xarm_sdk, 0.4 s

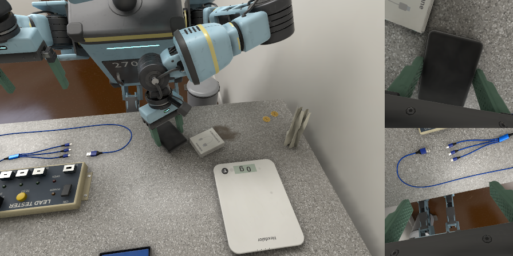R 426 -194 1133, 0 0 -100, 0 -100 0, 110. L 459 92 940, 14 9 -99, 52 -85 0, 69. Camera 872 112 1462, -63 8 -77, 12 99 0
right.set_servo_cartesian([426.2, -193.8, 1132.8, -180.0, 0.0, -0.1])
right.set_gripper_position(850)
left.set_servo_cartesian([459.3, 92.2, 940.4, -179.8, -9.6, 31.5])
left.set_gripper_position(535)

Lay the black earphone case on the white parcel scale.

right.set_servo_cartesian([425.9, -194.0, 1132.9, -180.0, 0.0, -0.1])
left.set_servo_cartesian([514.8, 111.5, 988.0, -179.9, -9.6, 26.0])
left.set_gripper_position(481)
